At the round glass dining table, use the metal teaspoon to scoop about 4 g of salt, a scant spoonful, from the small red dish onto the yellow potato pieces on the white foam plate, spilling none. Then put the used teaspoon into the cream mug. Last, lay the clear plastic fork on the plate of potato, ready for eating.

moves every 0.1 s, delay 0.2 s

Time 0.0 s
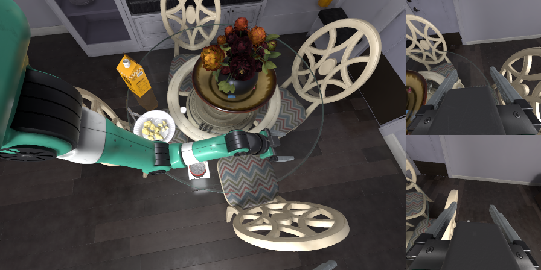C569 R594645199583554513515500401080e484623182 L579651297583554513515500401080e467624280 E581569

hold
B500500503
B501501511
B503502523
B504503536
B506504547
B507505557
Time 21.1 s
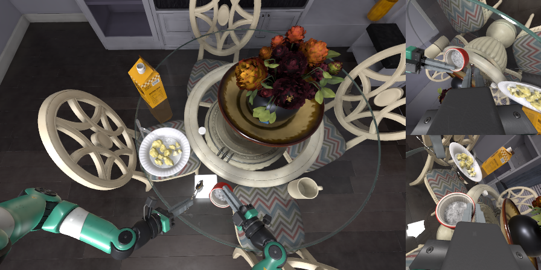C569 R518675268452543576538432562007e511628178 L487677256566562543425560529006e393619250 E542569

R506494507523498486500 L519496487492499498500
R506496507523498486500 L525494482489499497500
R506497506522498486500 L529492480487499496500
R505498505519499489500 L531492479487499496500
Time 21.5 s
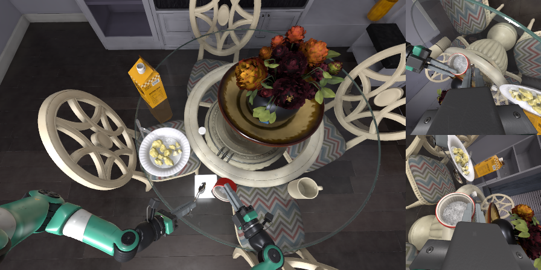C569 R520673270455531584528416547007e511628178 L490676254566563541425561526006e395620249 E542569

R504498503514500491500 L531494480488500497500
L531498483490500498500
R501499501504500497500 L529502488492500498500
L526506492
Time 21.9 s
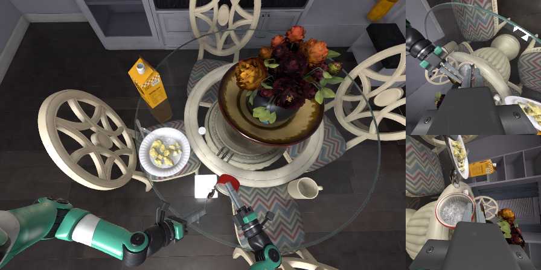C569 R521672272457518589515405526007e514628180 L500674247568565533428567516006e400623245 E542569

L522507496
L517507499
L512505500
L507504500
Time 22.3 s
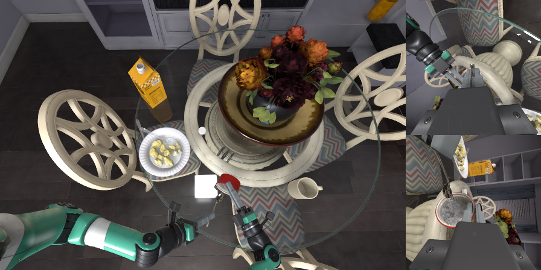C569 R521672272457517589513404524007e514628181 L508675244569566529429569512006e406626242 E542569

hold
hold
L500500500
hold
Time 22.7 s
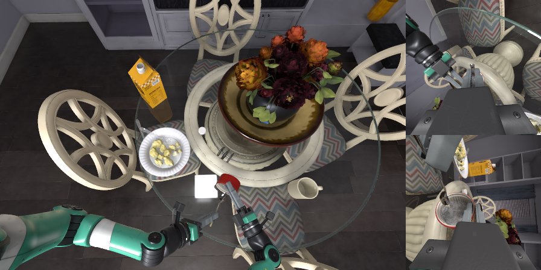C569 R521672272457517589513404524007e514628181 L510677244569566529429569512006e409627240 E542569

hold
hold
hold
hold
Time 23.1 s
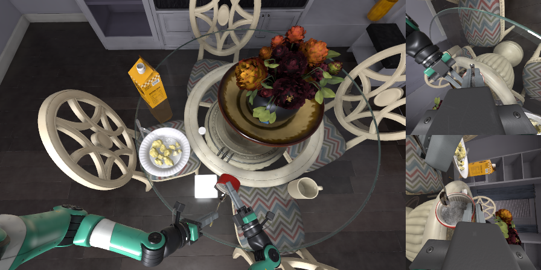C569 R521672272457517589513404524007e514628181 L510676244569566529429569512006e409627240 E542569

hold
hold
hold
hold
